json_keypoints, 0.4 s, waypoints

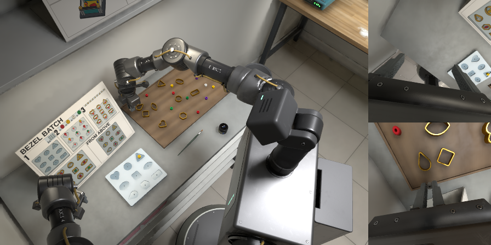R 634 -366 57, 0 0 -100, -83 56 0, 12. L 603 193 190, 0 0 -100, 0 -100 0, 110. Base. Camera 223 358 1267, 11 -51 -86, -96 -27 4
{"right": {"points": [634.0, -365.7, 176.5, 647.6, -375.0, 56.6, 620.7, -356.8, 56.5]}, "left": {"points": [603.8, 193.3, 309.8, 603.5, 128.2, 189.8, 603.5, 258.2, 189.7]}, "base": [0.0, 0.0, 0.000]}

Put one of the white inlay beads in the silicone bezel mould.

{"right": {"points": [553.0, -305.5, 191.3, 565.5, -313.9, 71.3, 540.6, -297.1, 71.2]}, "left": {"points": [602.6, 193.0, 310.4, 602.5, 127.9, 190.4, 602.6, 257.9, 190.4]}}
